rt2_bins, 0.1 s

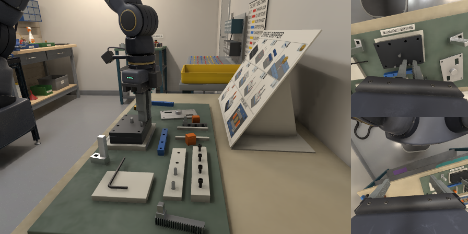R 274 -121 320, 0 0 -100, 0 100 0, 110. L 447 284 64, 0 0 -100, 3 100 0, 15. Base. Camera 693 -208 266, -29 89 -36, 95 31 -1

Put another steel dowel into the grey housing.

0 128 128 128 128 128 128 0 128 128 128 128 128 128 210 128 128 128
